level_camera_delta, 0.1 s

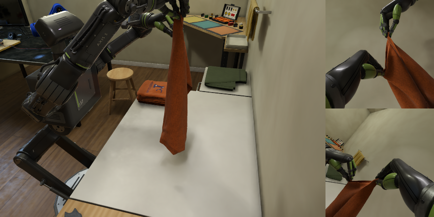R 43 170 779, 52 72 45, 47 -69 56, 0, tips 12 40 125, 19 51 126, 3 51 126, -12 44 120, -28 49 109. L 47 271 889, 63 58 -51, -46 82 36, 0, tips 14 -39 126, 16 -54 126, 4 -50 127, -12 -47 122, -28 -49 109. Base. Camera 776, -1 56 83, 100 2 0

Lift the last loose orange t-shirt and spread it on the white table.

R499488505507499504500t506528487i500484492m502491495r500500500l500500500 L494503496500502500501t504469488i503519493m501509495r500500500l500500500 B500500500
